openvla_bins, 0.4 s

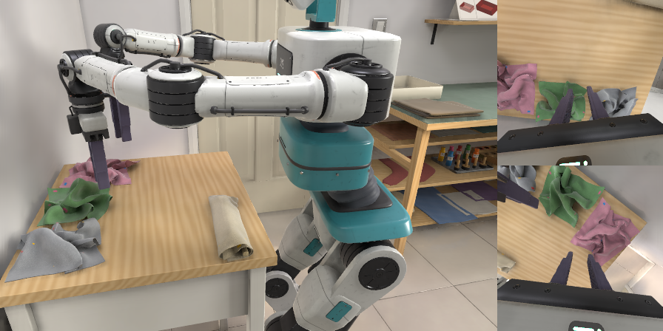R -348 -85 1008, 1 94 35, -63 -27 73, 37. L -340 33 843, 0 91 41, 49 36 -79, 34. Base. Camera 1270, 0 -91 -41

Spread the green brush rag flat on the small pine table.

128 131 125 128 170 142 64 128 140 129 128 178 150 62 128 128 128
